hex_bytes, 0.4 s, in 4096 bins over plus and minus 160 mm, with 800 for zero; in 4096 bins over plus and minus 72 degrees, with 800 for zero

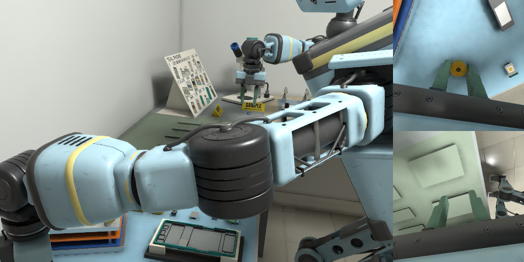R 222 337 1273, 0 100 0, 96 0 -28, 38. L -246 446 419, 1 100 0, 48 0 -87, 29. Base. Camera 1221, 1 35 94, 100 -3 0

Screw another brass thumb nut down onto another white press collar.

800800800800800800A7899974C4548037FD70ACEB800800800
